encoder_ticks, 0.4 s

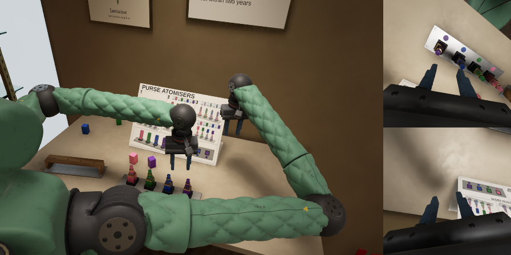R joints -25 82 46 115 92 -112 20, 528 -665 1032, 0 0 -100, 0 100 0, 40. L joints 96 -18 -84 97 -85 93 -70, 391 -436 986, 0 0 -100, 10 100 0, 45. Torso joints 565. Base. Camera -342 -317 1638, 82 -17 -54, -16 -99 6
1768,2983,2569,3352,3091,778,2279,40,3138,1840,1088,3156,1084,3102,1257,45,565,0,0,2048

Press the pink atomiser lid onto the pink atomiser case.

1768,2981,2570,3352,3089,777,2277,40,3121,1946,1080,3198,1073,3105,1055,45,565,0,0,2048
